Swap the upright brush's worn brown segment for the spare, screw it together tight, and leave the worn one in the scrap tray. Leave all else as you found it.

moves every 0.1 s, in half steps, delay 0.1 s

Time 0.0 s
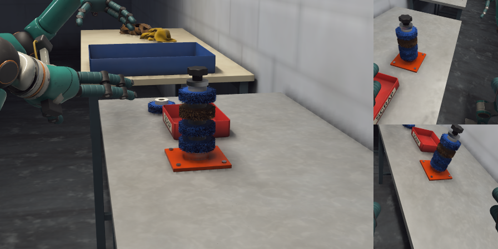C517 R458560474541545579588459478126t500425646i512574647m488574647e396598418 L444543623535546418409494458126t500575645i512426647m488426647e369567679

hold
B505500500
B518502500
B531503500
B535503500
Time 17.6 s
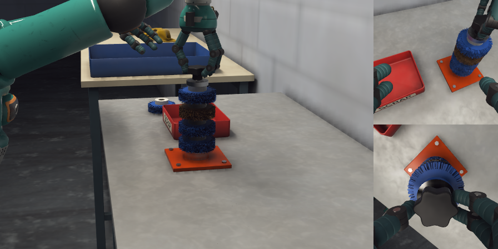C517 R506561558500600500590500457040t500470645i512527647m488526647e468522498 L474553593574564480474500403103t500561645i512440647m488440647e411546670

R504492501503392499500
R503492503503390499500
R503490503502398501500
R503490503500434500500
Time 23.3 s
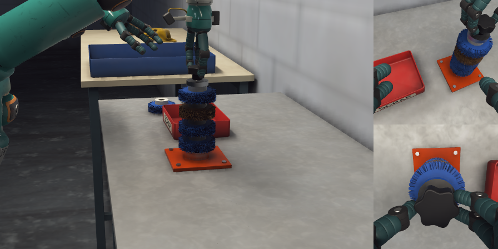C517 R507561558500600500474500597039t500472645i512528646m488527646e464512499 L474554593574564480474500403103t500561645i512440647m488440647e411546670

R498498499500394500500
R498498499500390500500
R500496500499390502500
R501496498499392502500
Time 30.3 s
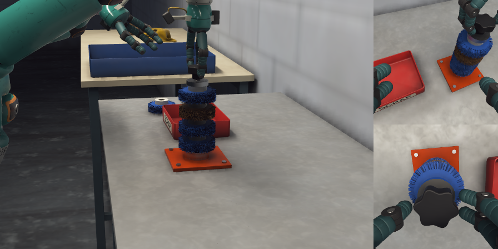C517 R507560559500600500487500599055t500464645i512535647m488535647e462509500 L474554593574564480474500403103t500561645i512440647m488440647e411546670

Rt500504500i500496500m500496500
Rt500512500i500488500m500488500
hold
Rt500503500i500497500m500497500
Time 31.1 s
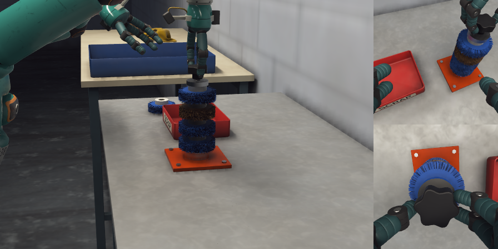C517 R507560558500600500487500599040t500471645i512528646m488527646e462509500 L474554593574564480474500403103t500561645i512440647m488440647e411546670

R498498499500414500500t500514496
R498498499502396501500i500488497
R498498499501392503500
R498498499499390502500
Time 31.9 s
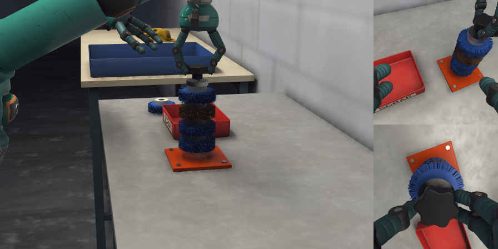C517 R507560559500600500400500502039t500472645i512528647m488527647e465514499 L474554593574564480474500403103t500561645i512440647m488440647e411546670

R501496496502390501500e503506497
R502496494500392500500
R504496495500390500500
R504496495500390500500
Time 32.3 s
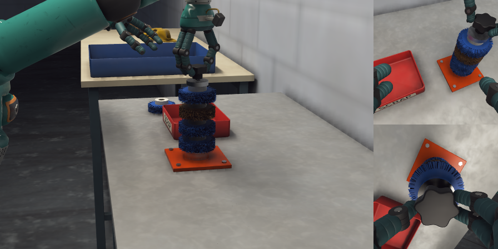C517 R506560559500600500429500429039t500472645i512528647m488527647e466516498 L474554593574564480474500403103t500561645i512440647m488440647e411546670

R504494495500390500500
R506494496500392500500
R506494496500392500500
R507494498502390501500e501502503
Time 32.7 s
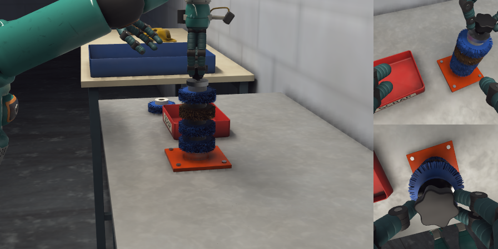C517 R506560559500600500502500400039t500472645i512528647m488527647e467519498 L473554593574564480474500403103t500561645i512440647m488440647e411546670

R507494498502390501500
R507494498503392499500
R506494500503392499500
R508492501501390498500
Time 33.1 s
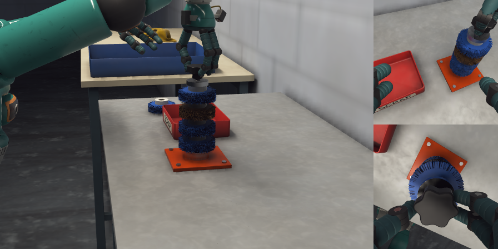C517 R506560558499600500574501432039t500471645i512527646m488526647e468521498 L474554593574564480474500403103t500561645i512440647m488440647e411546670

R506492502501390498500
R505492504502390501500
R505492504502392501500i500491498m500492498
R503492503503392499500e499496502
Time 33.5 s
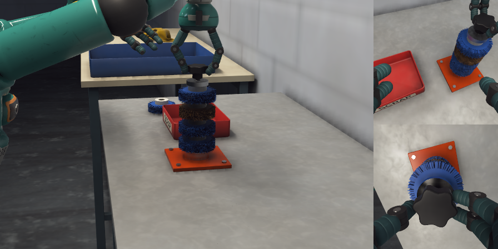C517 R507560558499600500600501506039t500470645i512526646m488525647e469523498 L474554593574564480474500403103t500561645i512440647m488440647e411546670

R501492503503398499500
R501492503500434500500
R501492504500476500500
hold
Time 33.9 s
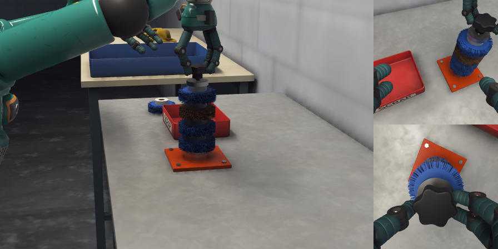C517 R507560558500600499580501560039t500470645i512526646m488525647e469524498 L474554593574564480474500403103t500561645i512440647m488440647e411546670

hold
R500500500500500500500
hold
hold
hold
R500500500
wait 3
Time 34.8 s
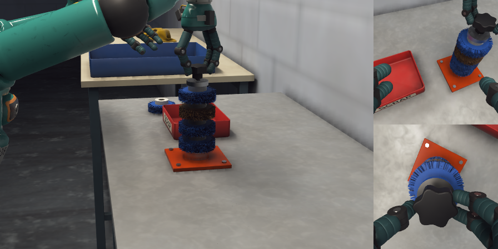C517 R507560558500600500579500561039t500470645i512526646m488526647e469524498 L474554593574564480474500403103t500561645i512440647m488440647e411546670

R501496503500502500500t500511497i500493498m500494498
R501492503500504500500t500503500i500498500m500498500
R501492503500506500500t500499500i500501500m500501500
R501492503500512500500t500498500i500503500m500503500
R499494502501548498500t500498499i500504500m500504500
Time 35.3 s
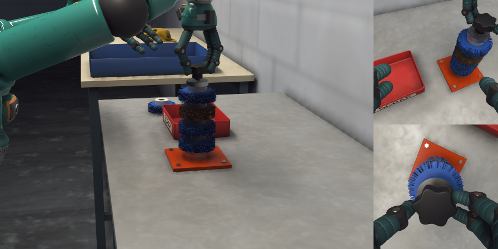C517 R507560558500600499581501559041t500468646i512527647m488526647e469523499 L474554593574564480474500403103t500561645i512440647m488440647e411546670

R499498502501586498500t500497499i500506500m500506500
R499502502500604500500t500496500i500506500m500508500
R500502500500608500500t500496500m500506500
R500502500500608500500t500499500
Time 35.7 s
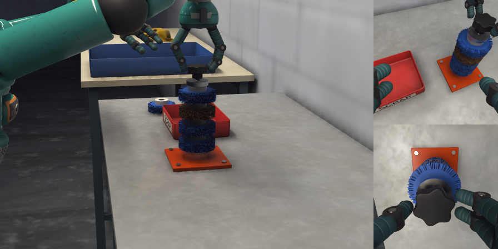C517 R507559559500600500600500510050t500464645i512532647m488531647e469522499 L474554593574564480474500403103t500561645i512440647m488440647e411546670

R500500500500610500500
R500502500500608500500e494486498
R500502500498608499500t500501500
R501500498498608499500
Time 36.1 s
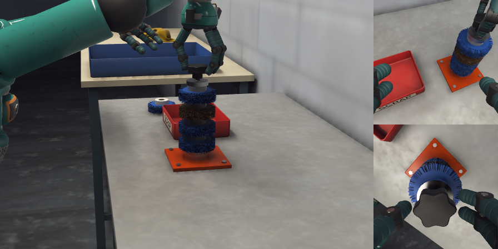C517 R507559559500600500576500435055t500463645i512534647m488535647e468521498 L474554593574564480474500403103t500561645i512440647m488440647e411546670

R500500500500608500500
R500500500501610498500
R500500500498608499500
R500500500500608500500
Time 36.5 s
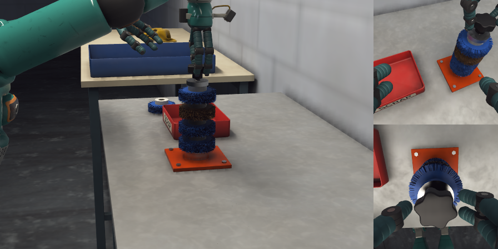C517 R507559559500600500507500400054t500464645i512534647m488535647e467519498 L474554593574564480474500403103t500561645i512440647m488440647e411546670

R500502500500608500500
R499502497498610499500
R500500500498608499500e492486499
R500500500501608498500
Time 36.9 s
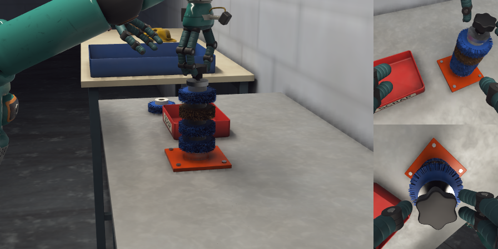C517 R507560558500600500441500419054t500464645i512534647m488535647e467517498 L474554593574564480474500403103t500561645i512440647m488440647e411546670

R500500500501608498500
R501502498498610499500
R500500500500608500500
R500500500500608500500
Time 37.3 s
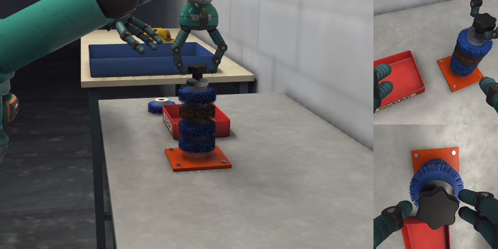C517 R507560558500600500400500496054t500464645i512534647m488535647e465515498 L474554593574564480474500403103t500561645i512440647m488440647e411546670

R500500500500610500500e492482506
R500502500498608499500
R500500500498608499500
R500502500500610500500
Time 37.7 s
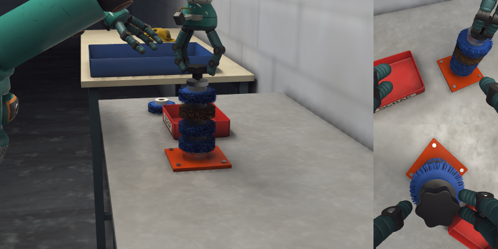C517 R507560558500600500427500568054t500464645i512534647m488535647e464512499 L474554593574564480474500403103t500561645i512440647m488440647e411546670

R500500500500602500500
R500500500500564500500
hold
R500500500500504500500
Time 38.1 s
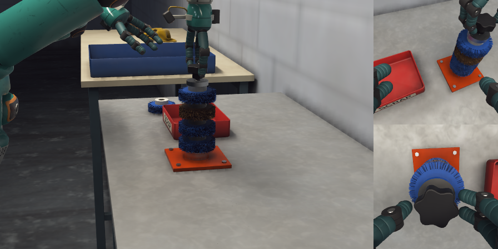C517 R507560558500600500486500599054t500464645i512534647m488535647e463510500 L474554593574564480474500403103t500561645i512440647m488440647e411546670

hold
hold
Rt500504500i500496500m500495500
Rt500512500i500489500m500488500
Ri500489500
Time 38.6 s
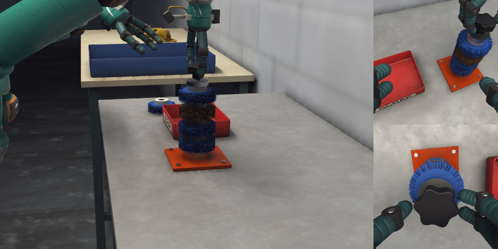C517 R507560558500600500488500599053t500464645i512534647m488534647e463510500 L474554593574564480474500403103t500561645i512440647m488440647e411546670

Rt500504499i500497499m500497499
Rt500507498i500495498m500495498
Rt500513496i500491497m500491497
R498500499500492500500i500490497m500490497
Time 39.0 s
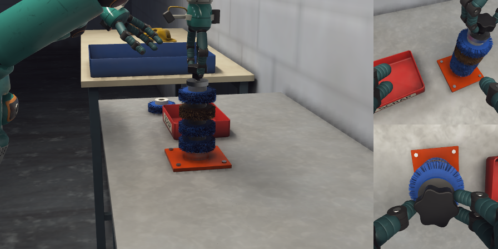C517 R507560558500600500488500599040t500471645i512528646m488528646e463510500 L474554593574564480474500403103t500561645i512440647m488440647e410546670

R498500499500454500500t500514496i500488497m500489497
R499498502500414500500
R498498499500396500500i500488498
R498498499502390501500
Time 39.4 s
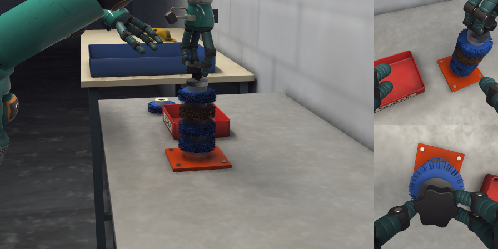C517 R507560559500600500449500586039t500472645i512528646m488527646e463511499 L474554593574564480474500403103t500561645i512440647m488440647e411546670

R498498499501390503500e504508499
R499498497500390500500
R499496497500390500500
R501496496500390500500
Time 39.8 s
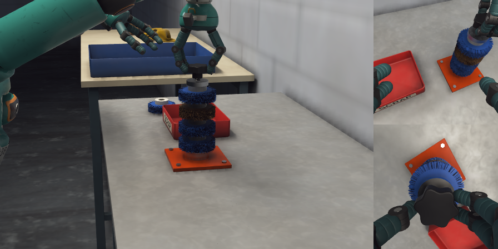C517 R507560559500600500403500522039t500472645i512527646m488527646e465513499 L474554593574564480474500403103t500561645i512440647m488440647e410546670

R501496496500390500500
R501496496502390501500
R502496494502392501500
R504496495500392500500e502504501
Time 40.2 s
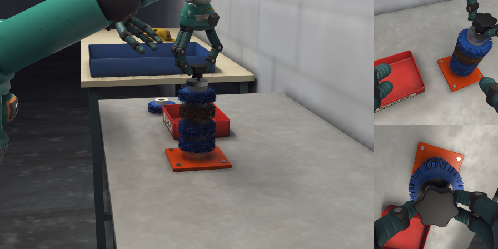C517 R506560559500600500417500445039t500472645i512528647m488527646e466516498 L474554593574564480474500403103t500561645i512440647m488440647e410546670

R504496495500392500500
R506494496500392500500
R506494496500390500500
R507494498500392500500
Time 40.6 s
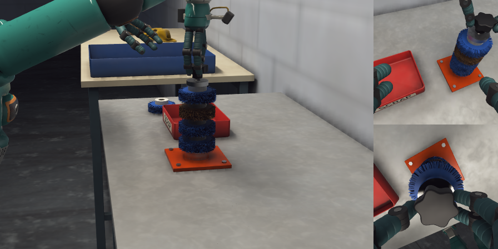C517 R506560559500600500482500402039t500472645i512528647m488527646e467518498 L473554593574564480474500403103t500561645i512440647m488440647e411546670

R507494498502392501500
R507494498502390501500
R507494498503390499500e503502499
R506494500503392499500
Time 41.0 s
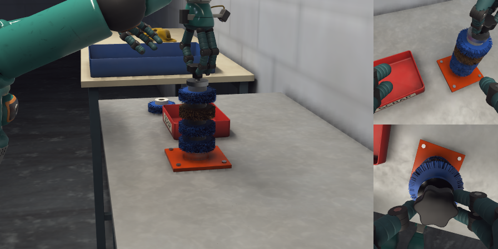C517 R506560558499600500559500419039t500471645i512527647m488526646e468521498 L474554593574564480474500403103t500561645i512440647m488440647e411546670

R506494502503392499500
R506492502500392500500
R505492504500390500500t500515496i500490497m500491498
R505492504502390501500
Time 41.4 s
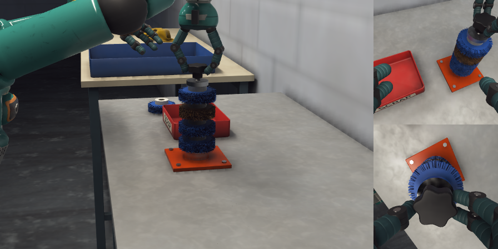C517 R506560558499600499599500486039t500470645i512526647m488526646e469522498 L474554593574564480474500403103t500561645i512440647m488440647e411546670

R503496503502392501500
R500500500500398500500e500502500
R500500500500434500500
hold
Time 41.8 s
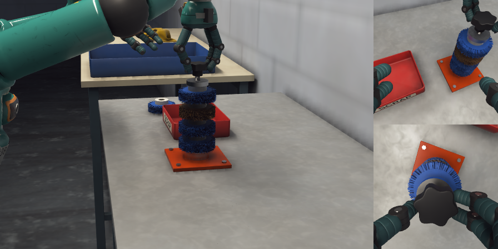C517 R507559558500600500582500557038t500472645i512527647m488525646e469523499 L474554593574564480474500403103t500561645i512440647m488440647e411546670

hold
hold
R501482498i500488497m500493498
R501466498
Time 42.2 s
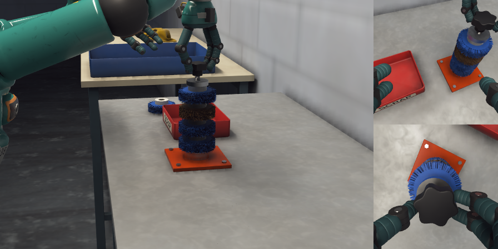C517 R507559559500600500580500561038t500472645i512527647m488525646e469523499 L474554593574564480474500403103t500561645i512440647m488440647e411546670

R505458491503504497500
R511464480505508491500
R520476464509516486500
R527490454512520483500
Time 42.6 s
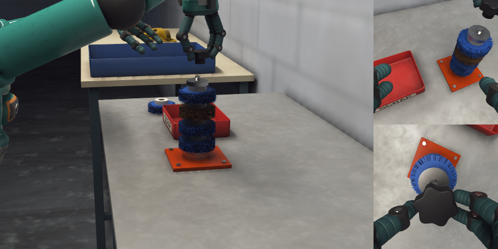C517 R509550556504600502582495557038t500472645i512527647m488525646e468520498 L474554593574564480474500403103t500561645i512440647m488440647e411546670

R532500445513524479500
R532502445516526478500
R529504449516528478500
R526506454515528480500
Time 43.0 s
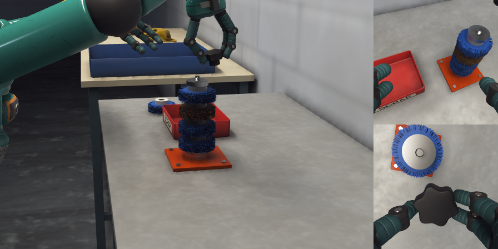C517 R516550544521597510589477540038t500472645i512527647m488525646e467521482 L474554593574564480474500403103t500561645i512440647m488440647e410546670

R524508457515526480500
R523510461515526480500e481508435 L501500498
R521510463515526480500 L505500485
R521510463518526478500 L510500468501502503500
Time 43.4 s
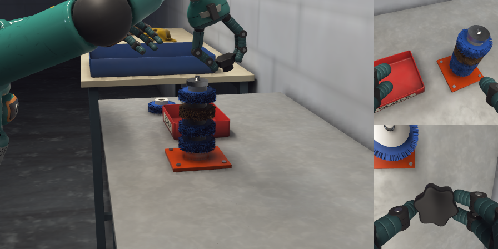C517 R521552535538591515590460518038t500472645i512527647m488525646e464523468 L474554592574564480474500403103t500561645i512440647m488440647e411546670

R521510463518526478500 L521498442501504504500
R521512463518526478500 L530498421501504504500
R522512463518526478500 L539504412503504505500
R522510463518524478500 L547510414503504505500
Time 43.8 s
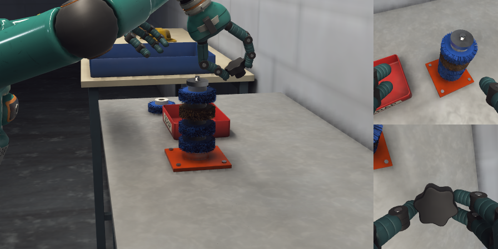C517 R526554527556581516583444495038t500472645i512527647m488525646e460526456 L479554579571567479472500404103t500561645i512440647m488440647e421545660

R522510465517522480500 L556520426501504504500
R519510468515522480500 L561528442
R514508475512518483500 L552530464500502500500
R509506484508510490500 L535522484
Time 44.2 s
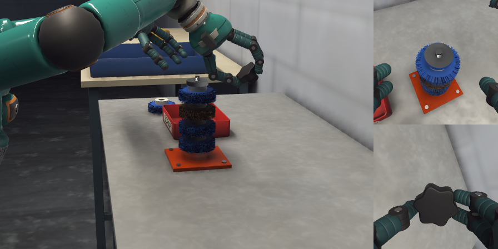C517 R531556520570570514571434475038t500472645i512527647m488525646e456529448 L490559564569569478470500405103t500561645i512440647m488440647e432545645

R504502493504504495500 L517512493
L505504497
hold
hold
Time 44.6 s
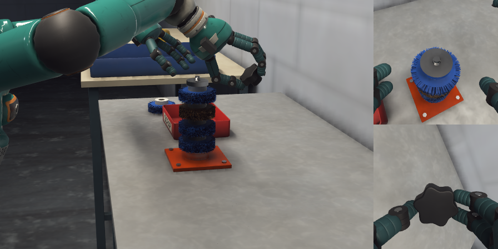C517 R532556518573567514568432471038t500472645i512527647m488525646e455530446 L494561562569569478469500405103t500561645i512440647m488440647e433547642

L509512499t500498500i500502500m500502500
L521530494
L533552488
L542562486
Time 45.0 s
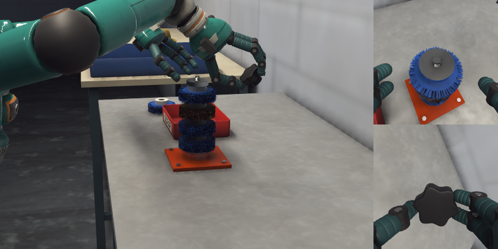C517 R532556518573567514568432471038t500472645i512527647m488525646e455530446 L497565562569569478469500405100t500559645i512442647m488442647e434549642

L538556487
L526540490
L512520495
hold
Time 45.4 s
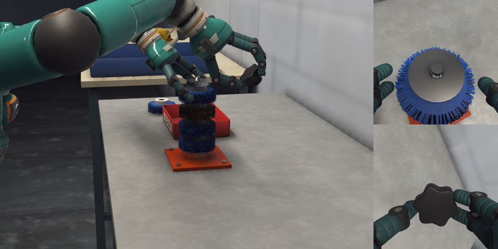C517 R532556518573567514568432471038t500472645i512527647m488525646e455530446 L503576559569569478469500405100t500559645i512442647m488442647e435555639

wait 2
Lt500497500i500504500m500504500
Lt500489500i500511500m500511500
Li500511500m500511500
Lt500491500i500511500m500511500
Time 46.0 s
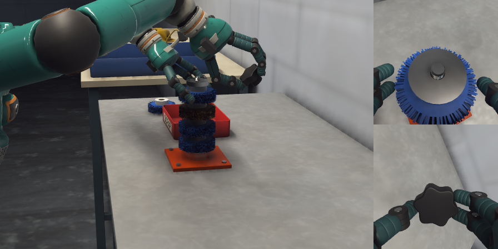C517 R532556518573567514568432471038t500472645i512527647m488525646e455530446 L504576559569569478469500405093t500556645i512445647m488445647e435556639

Lt500505500i500499500m500500499
Lt500498501i500503500m500504500
Lt500490501i500508500m500509500
Ri500487496m500494499 Lt500483500i500513499m500513500
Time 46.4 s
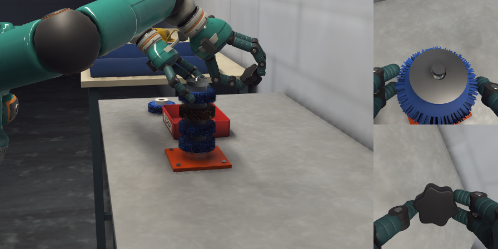C517 R532556518573567514568432471038t500472645i512527647m488525646e455530446 L504576559569569478469500405087t500555646i512450647m488450646e435556639

L501498498t500485500m500513500
L501488498t500482499i500516499m500517499
L501474498
L499454497
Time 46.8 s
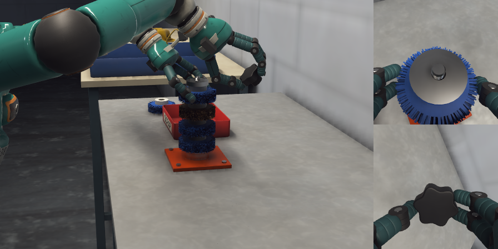C517 R532556518573567514568432471038t500472645i512527646m488525646e455530446 L504575559569569478469500405083t500552646i512452646m488451646e435555638

L498438499
L498428499
L498424499
L492436506500498500500
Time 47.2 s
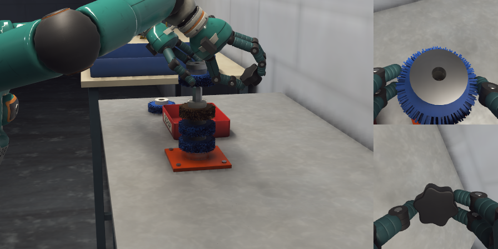C517 R532556518573567514568432471038t500472645i512527646m488525646e455530446 L504564559569569478469500405083t500552646i512453646m488452646e436549637

L483454513500496500500
L472476527500492500500
L463492536500488500500
L452506545500484500500
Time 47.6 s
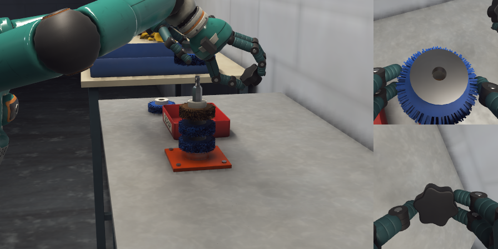C517 R532556518573567514568432471038t500472645i512527646m488525646e455530446 L500554562570569480472500404083t500552646i512453647m488452646e435542638

L444520551500482500500
L445538552500482500500
L449556547499482502500
L455574540501482503500
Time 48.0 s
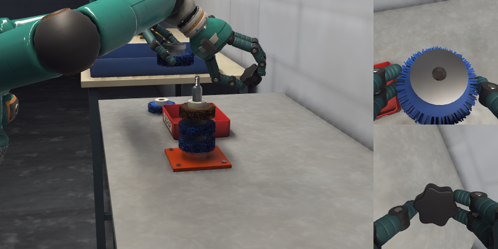C517 R532556518573567514568432471038t500472645i512527646m488525646e455530446 L489558573572568488484500401083t500552646i512453647m488452646e430544647

L461584536502482501500
L464590534500482500500
L464592534500482500500
L462594534502482501500
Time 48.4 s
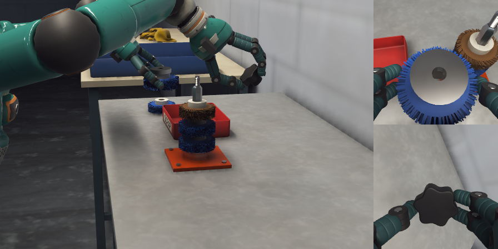C517 R532556518573567514568432471038t500472645i512527646m488525646e455530446 L481575581573569498498500400083t500552646i512453647m488452646e426553654

L464594533502482501500
L470596528501486503500
L476594522501490503500
L486582512500494500500
